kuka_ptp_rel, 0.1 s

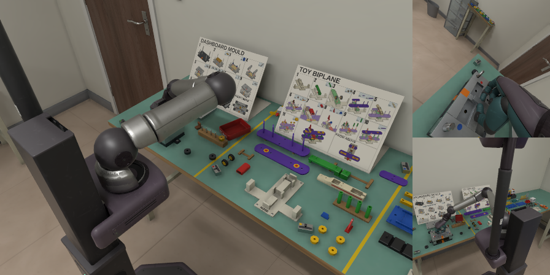R joints 13 81 65 92 -56 29 -38, 453 352 68, -1 4 -100, -8 100 4, 2, tips 18 34 107, 18 56 109, 6 45 63, -10 43 56, -22 42 51. Torso joints 752. Base. Camera -234 -682 941, 53 57 -63, 69 -72 -8

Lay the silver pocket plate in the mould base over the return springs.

PTP_REL {A1 -0.08, A2 0.24, A3 -0.21, A4 -0.12, A5 -0.09, A6 -0.19, A7 -0.12}
GRIP(0.0)
